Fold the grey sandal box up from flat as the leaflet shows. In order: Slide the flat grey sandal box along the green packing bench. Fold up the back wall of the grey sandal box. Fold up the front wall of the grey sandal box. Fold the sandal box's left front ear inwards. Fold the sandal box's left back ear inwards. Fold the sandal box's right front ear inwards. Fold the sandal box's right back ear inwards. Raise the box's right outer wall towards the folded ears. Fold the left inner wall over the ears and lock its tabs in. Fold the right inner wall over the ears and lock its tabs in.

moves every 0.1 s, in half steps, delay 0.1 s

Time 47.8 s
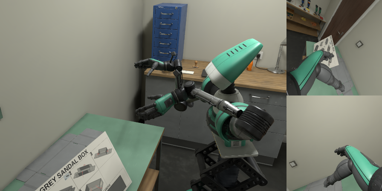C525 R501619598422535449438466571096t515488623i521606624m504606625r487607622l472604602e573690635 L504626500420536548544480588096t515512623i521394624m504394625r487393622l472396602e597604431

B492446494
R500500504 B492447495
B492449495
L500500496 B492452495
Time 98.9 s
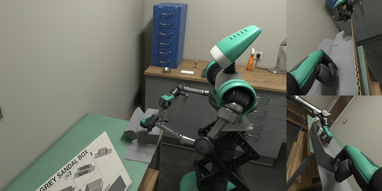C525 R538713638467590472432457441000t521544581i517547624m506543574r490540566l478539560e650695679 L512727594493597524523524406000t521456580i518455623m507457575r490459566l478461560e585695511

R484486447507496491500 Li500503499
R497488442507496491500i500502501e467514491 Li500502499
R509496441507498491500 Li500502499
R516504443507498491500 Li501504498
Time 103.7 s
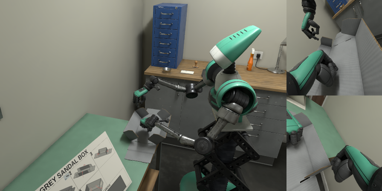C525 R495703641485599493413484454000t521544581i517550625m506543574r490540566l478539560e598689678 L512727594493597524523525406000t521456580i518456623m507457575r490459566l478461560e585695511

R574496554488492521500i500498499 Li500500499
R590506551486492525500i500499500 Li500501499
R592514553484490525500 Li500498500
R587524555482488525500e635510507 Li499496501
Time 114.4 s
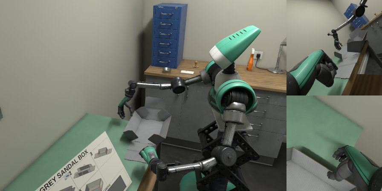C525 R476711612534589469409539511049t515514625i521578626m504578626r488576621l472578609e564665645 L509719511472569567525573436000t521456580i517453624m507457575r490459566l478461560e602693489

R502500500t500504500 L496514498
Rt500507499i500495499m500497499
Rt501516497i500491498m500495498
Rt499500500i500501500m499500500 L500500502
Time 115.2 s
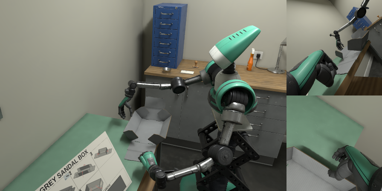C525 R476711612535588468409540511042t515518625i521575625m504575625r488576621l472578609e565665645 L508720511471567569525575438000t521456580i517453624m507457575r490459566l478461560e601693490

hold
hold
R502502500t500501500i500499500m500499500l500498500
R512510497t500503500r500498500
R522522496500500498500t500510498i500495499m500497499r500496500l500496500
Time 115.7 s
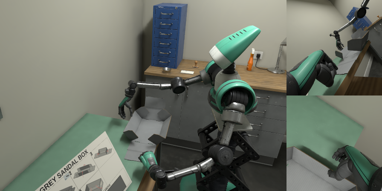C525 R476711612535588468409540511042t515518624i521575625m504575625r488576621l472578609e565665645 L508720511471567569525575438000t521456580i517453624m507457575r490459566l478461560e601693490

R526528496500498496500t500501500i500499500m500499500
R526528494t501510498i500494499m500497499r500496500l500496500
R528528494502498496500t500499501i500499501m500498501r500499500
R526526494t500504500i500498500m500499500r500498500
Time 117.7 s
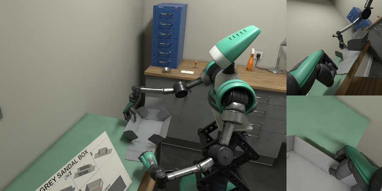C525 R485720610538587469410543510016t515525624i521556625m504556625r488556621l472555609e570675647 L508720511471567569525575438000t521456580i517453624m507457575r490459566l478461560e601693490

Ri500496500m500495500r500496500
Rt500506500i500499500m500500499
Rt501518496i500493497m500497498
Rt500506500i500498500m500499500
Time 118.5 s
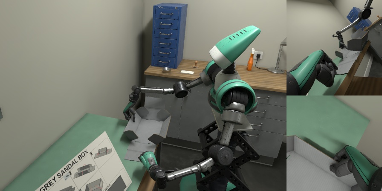C525 R485720610538587469410543510000t515536624i521551625m504550624r488550622l472552609e570674647 L508720511471567569525575438000t521456580i517453624m507457575r490459566l478461560e601693490

Rt503528486i498482490
R500500502t503528487i498479490m501491497r501495498l500499500
Rt503527487m501491496r501495497
R500502500l500499500
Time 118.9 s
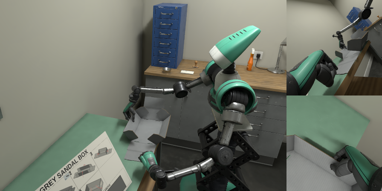C525 R484720610538587469410543510000t516538623i521551625m504549624r488548621l472550609e570674648 L508720511471567569525575438000t521456580i517453624m507457575r490459566l478461560e601693490

Rr500497498
hold
R502502500
hold
R502506500
R502510500
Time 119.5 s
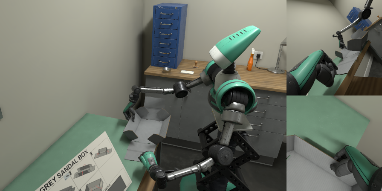C525 R484720610538587469410543510000t516538623i521550625m503549624r488548621l472549609e570675648 L508720511471567569525575438000t521456580i517453624m507457575r490459566l478461560e601693490

hold
hold
hold
R510498499505500514500 L518506499500498500500
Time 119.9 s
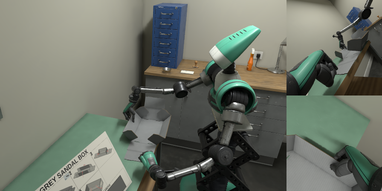C525 R484721610538587469410543510000t516538623i521551625m503549624r488547621l472549609e570675647 L509720511471567569525575438000t521456580i517453624m507457575r490459566l478461560e601693490

R516492499508500527500t501528486i498479489 L538514497500494500500
R522486496509500533500e548548548 L548518496500492500500
R524486496509500535500e546538549 L544516497500494500500
R522486496509500535500 L526510498
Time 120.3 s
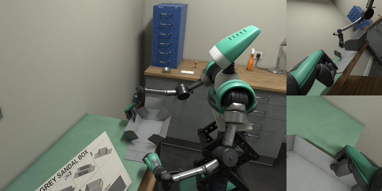C525 R487719610521594473404525512000t515538623i520551625m503549624r488548621l472549609e579684656 L516723510469567567528574439000t521456580i517453624m507457575r490459566l478461560e611696490

R522486494506498532500
R531490488504488520500 L500500500
R537498481501480508500
R525506486500488502500
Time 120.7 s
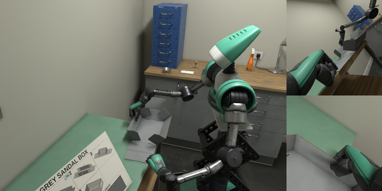C525 R491717608504597477400506507000t516538623i520551625m503549624r488547621l472549609e586689661 L518724510468567567528574439000t521456580i517453624m507457575r490459566l478461560e612696490

R510512495500502500500
R502510500500506500500i499478488r500499500
R502508500500504498500
hold
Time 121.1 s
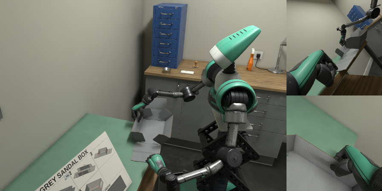C525 R494718607503597477400505506000t515538623i520551625m503549624r487548621l472549609e587690661 L518724510468567567528574439000t521456580i517453624m507457575r490459566l478461560e612696490

Rt501528486r501497499
L500504500
L500524506506498504500
L501546514512498505500
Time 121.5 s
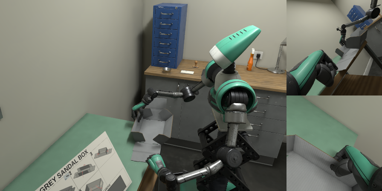C525 R494718607504597477400505507000t515538623i520551625m503549624r488548621l472549609e587690661 L518725510468567567528575440000t521456580i517453624m507457575r490459566l478461560e612697491

L502550522513498507500
L502538526510500505500
L500518528508500503500
L500500528
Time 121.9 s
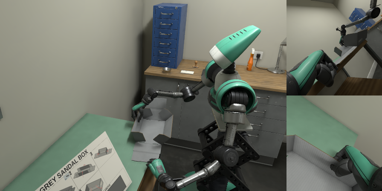C525 R494718607504597477400506507000t515538623i520550625m503549624r488548621l472549609e587690661 L518734514465559573525581447000t521456580i518455624m507457575r490459566l478461560e609699496

L502476526500498500500i500497501
Rt501528487m502491495l501498499 L502454526496494498500i499497501
L500434526492488495500
L502422532485484491500
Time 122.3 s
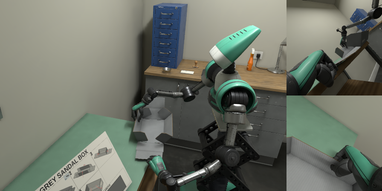C525 R494718608504597477400506507000t514538623i520550625m503549624r488549622l471550609e587689662 L518727518463560571527580447000t521457580i518457623m507457575r490459566l478461560e617701497

L505420536481478487500i499495502e571494482
L507424536479474486500i499495502
R502502496 L509430539479472486500i499494502
R502496494 L507438538481474485500i499494502
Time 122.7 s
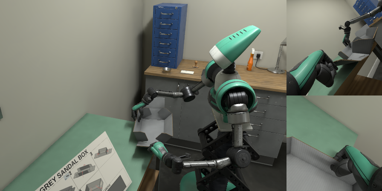C525 R494718607504597477400506506000t514537623i520550625m503549624r488548622l471550609e587690661 L519712525459573555544569442000t521456580i517453624m507457575r490459566l478461560e630698492

R497496492 L502464522489480491500
R491496489500502504500 L492492501498488496500
R484498479502502506500 L485510483502488496500i500499500
R478498472502500506500 L476516476502484496500
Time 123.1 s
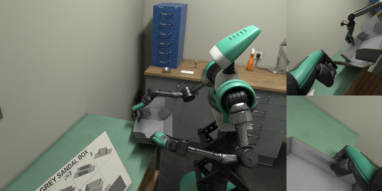C525 R493717606503597477400505507000t514537623i520550625m503549624r488548622l472550609e586689659 L519706527457579544555562444000t521456580i517449626m507457575r490459566l478461560e632697490

R473498464501500508500 L471522468500480494500
R471498462501502510500 L467524466500478494500i500501500
R469498460501502510500 L467524464500478494500
R469498460503502510500 L467524464502478494500i500502499
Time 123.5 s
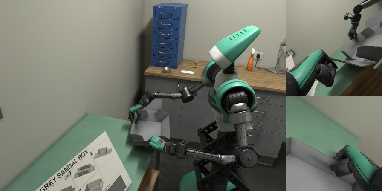C525 R487717598498598478400499506000t514537623i520549625m503549624r488549622l471551609e582688653 L512711520455580538565559453000t521456580i517449625m507457575r490459566l478461560e630697491

R471500464503502510500 L469522466502480494500
R475498468501502508500 L474520472500482496500i500501500
R482500477500502506500 L480516481498486496500i499496501
R489502485 L487510489500490498500i499497501
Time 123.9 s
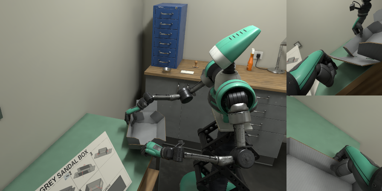C525 R481717591493598479400494506000t514537623i520549624m503549624r487549622l471551610e579686647 L506715513453582533573557463000t521456580i517451625m507457575r490459566l478461560e628698491

R495514492500502504500 L494504494i500499500
R498526496 L498502498498498500500i500498501
R502528500 Li500499500
Rt505531485i499483492m502494497r501495497 Li499500500
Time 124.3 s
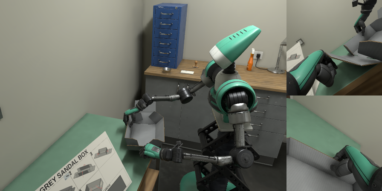C525 R479717590490597479401491506000t514537623i520549624m503549624r487549622l471551610e579686646 L505716512452582531575557466000t521456580i517447626m507457575r490459566l478461560e628698491

Li500504499
Li501505499
R502524498
R500514500 Li501505498
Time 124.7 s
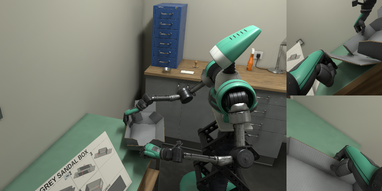C525 R479717590490597479401491506000t515537623i521550625m504549624r487549622l472552610e579686647 L505716512452582531575556465000t521456580i517451625m507457575r490459566l478461560e628698491

R500504500 L498500498
R500502498500508500500 Li500503499
R502502496500512500500 Li500503499
R504502494500514500500 Li500502499
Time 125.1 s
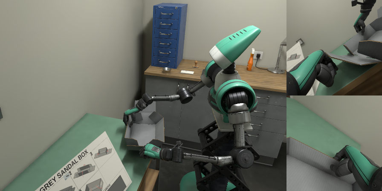C525 R479717590491597480401492508000t515537623i521549625m504549624r487549622l471552610e579686646 L505716512452582531575556465000t521456580i518455623m507457575r490459566l478461560e628698491

R506502494500514502500 Li500499500
R506504494500514502500
R504506496500514500500i499485492m500493496 Li500498501
R502510496
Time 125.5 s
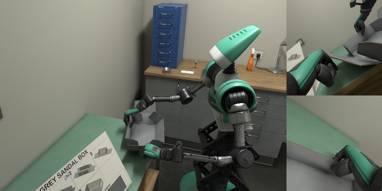C525 R480717589489597480401491515000t514536623i521548624m504549624r487550622l472554610e579686644 L505716512452582531575556466000t521456580i518455623m507457575r490459566l478461560e628698491

R502516498
R502524498500498500500
R502528500500492500500 Li499500500
R502528500
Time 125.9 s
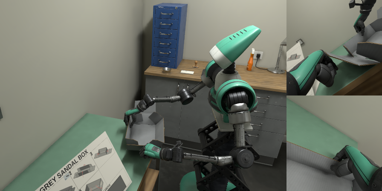C525 R480717588488597481402491515000t513537623i519548624m503549624r487550622l471554610e579686644 L505716512452582531575556465000t521456580i518455624m507457575r490459566l478461560e628698491

R502528500500500498500 Li499499500
Li499499500
hold
R504526500
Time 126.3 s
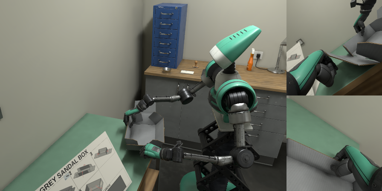C525 R480717588488597480401490510000t514537623i519549624m503550624r487550622l471553610e579686645 L505716512452582531575556465000t521456580i517454624m507457575r490459566l478461560e628698491

R502514500e500500502
R500504500e496496502 L494502500
R500502500500504498500 L488502497500504500500
R502502502 L479500494500508500500i500501499
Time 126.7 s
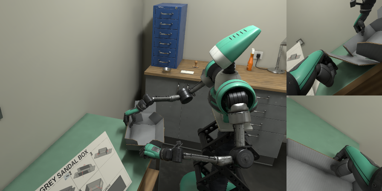C525 R480717588490597480401492511000t514537623i519549624m503550624r487550622l471553610e578685645 L504716512453582532575557465000t521456580i517453624m507457575r490459566l478461560e627698491

R504502502 L475500492500510500500
R504502502i500483491r501495498 L475500494498510500500
R504502502 L475500494498510498500i499499500
R504502502 L477500494500510498500
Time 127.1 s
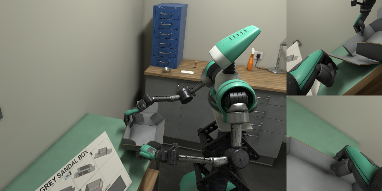C525 R480717589490597480401492511000t515538623i521550625m503550624r487549622l471551610e579686646 L499716511455582535572556459000t521456580i518454623m507457575r490459566l478461560e619697490

L486500495500506500500i501504499
L494500498i500501500
R502508500 Li501506498
R502514500 Li501505498
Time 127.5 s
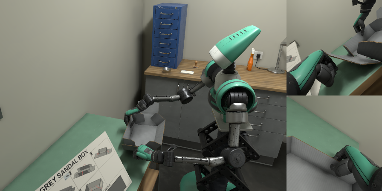C525 R481717589489597480401492512000t515538623i521550625m503550624r487549622l472550609e579686646 L497716510456582536571556457000t521456580i518457622m507457575r490459566l478461560e616696489

R502520500i498481490m502492496l501498500 Li501505498
R502526500
R502526500
Ri498482491r501495498l501497499
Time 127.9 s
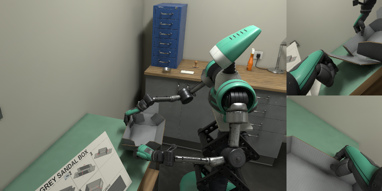C525 R480717589489597480401491511000t516539623i521551625m505550624r487549622l472551610e579686646 L497716510456582536571556457000t521456580i519461621m507457575r490459566l478461560e616696489

hold
Li500499500
hold
Li499499500
Li499499501
L496502498
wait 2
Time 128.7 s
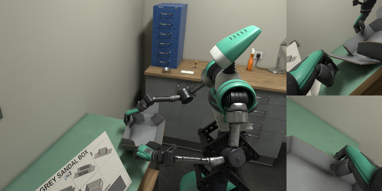C525 R480717589489597480401491511000t516538623i522551625m505550624r487549622l472550610e579686646 L497716510456582536571556457000t521456580i518459622m507457575r490459566l478461560e616696489

L498500500i500500499
Li499500500
Lt500500502i498491504
Lt500501515i498481506m499499511r500502505l500500501
Lt497517537i499459506m498489532r499500524l501503514
Lt495545540i501451501m498460546r498473550l499490538
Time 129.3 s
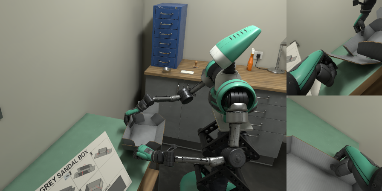C525 R480717589489597480401491511000t516538623i522551625m505550624r487549622l472550610e579686646 L497716510456582536571556457000t520458598i516437628m506456589r490462575l478463564e616696489

Lt495550526i503462498m498441536r498445549l495457546
Lt497537507i502477496m500450517r498437527l494435526
Lt499518498i503486496m500475502l496447503
Lt500507498i503490497m500491499r500482498l499478495
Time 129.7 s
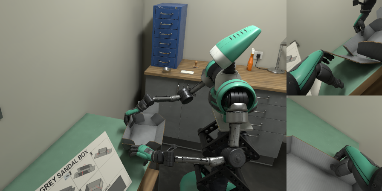C525 R480717589489597480401491511000t516538623i522551625m505550624r487549622l472550610e579686646 L497716510456582536571556457096t515508624i519398625m504397626r487399623l472404606e616696489

Lt500504499i504492497l500494497
Ll500497499
L502502500500498498500l500498499
L520504504499488490500l500499500
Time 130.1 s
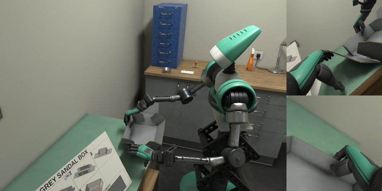C525 R480717589489597480401491511000t516538623i522551625m505550624r487549622l472550610e579686646 L498716510456582536571556458096t515513623i523391623m504394625r488394622l472397603e616696489

L543506509497476482500i500501500l500498499
L553506514496470478500i500502501
L555504514496470478500i499502501
L553504514498472478500i499502501
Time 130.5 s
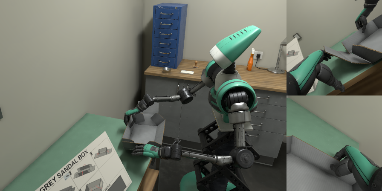C525 R480717589489597480401491511000t516539622i522551625m505550624r487549622l472551610e579686646 L507717512461588527583546470096t515512623i522391623m504393625r488394622l472396602e626695487

L551504514498472478500t500499500i499503501m500501500
L546502520499474482500
R504524500502502500500 L538496527499476490500
R510524499503502512500 L525490538502480498500i500501500
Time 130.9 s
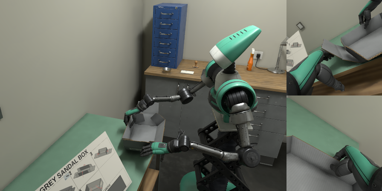C525 R480717589488597480401490511000t516539623i522551625m505550624r487549622l472551610e579686646 L519717516469593519594534489096t515511623i521395624m504394625r488394622l472396602e638698495

R518526499504502526500 L516486549504480506500t500499500i500503500m500501500r500501499l500501501
R524526498507502534500 L512486553507476510500t500500501r500500499l500501500
R524528498506502532500 L510488551507472509500t500499501i500505502r500501500l500501501e531522586
R514528499504502520500 L510492551507468510500t500500501i500506502e531514588
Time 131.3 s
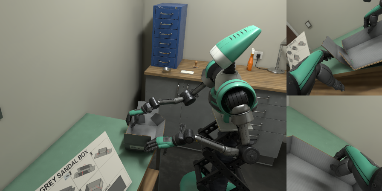C525 R483717588467593483406469510000t516539622i522551625m505550624r487549622l472551610e587693650 L522714526461590517592539507096t515512623i521398625m504395625r488394621l472397603e644703511

L510494551505466512500t500499501i500508503m500501501r500501500e534506596
L510494551501466512500i500505501e532500600
L508494548499472510500m500501500e527494588
L503496532498484506500i500501500e512496529
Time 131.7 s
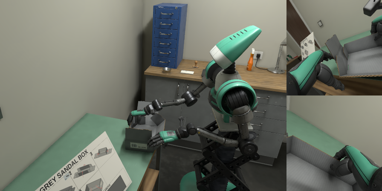C525 R484717588464592483407465510000t516539622i522551625m505550624r487549622l472551610e588694651 L525712536450586508584546529094t515510623i520407628m504396626r488395621l472397603e651704531

Li501496499e497500464
R500528500 L496504500i501493498e489502431
Li501491497e484500425
Li501490497e482496423
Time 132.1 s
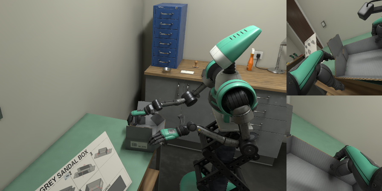C525 R484717588464592483407465510000t516539622i522551625m505550624r487549622l472551610e588694651 L525712538449586507583547531094t515510623i520405627m504396625r488395621l472397603e649704520

Lt500498501m500502500r500503500l500502501e478492427
L491502507500496502500i501492498e479498460
L485500513500492504500t500495501m500502500l500499500e480506496
L477498516498494504500i501500499m500504500r500503500l500500501
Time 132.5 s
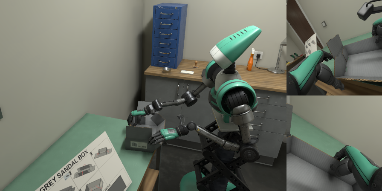C525 R484717588464592483407465510000t516539622i522551625m505550624r487549622l472551610e588694651 L523712539447585505581548534095t515508624i521398625m504398625r488398621l472398604e645703512

L473496514498498504500t500495500i500503500m500505500r500505500
L471498510500498506500t500501500m500505500r500505500l500503501e477508508
L471500508500498506500i500500499m500505500r500506500l500503502e474506500
L471498508498500506500t500494501i501494498m500501500r500502500l500504502e476506502
